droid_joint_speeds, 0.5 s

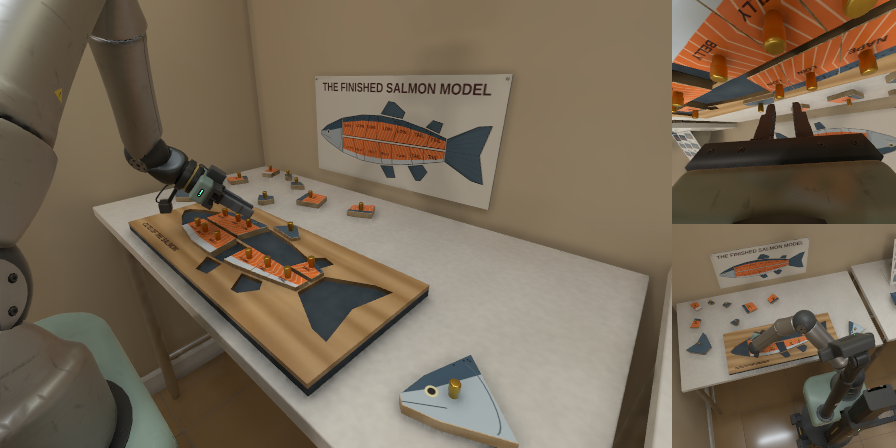R joints -44 42 17 107 -76 65 -37, 462 336 893, 67 -38 -64, 50 87 0, 24. Torso joints 504. Base. Camera 108 -300 1172, 64 64 -42, 70 -71 -2

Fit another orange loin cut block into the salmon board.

[0.38, 0.15, 0.11, -0.60, 0.19, -0.35, -0.94, 0.71, 0.000, 0.000, 0.000, 0.000]
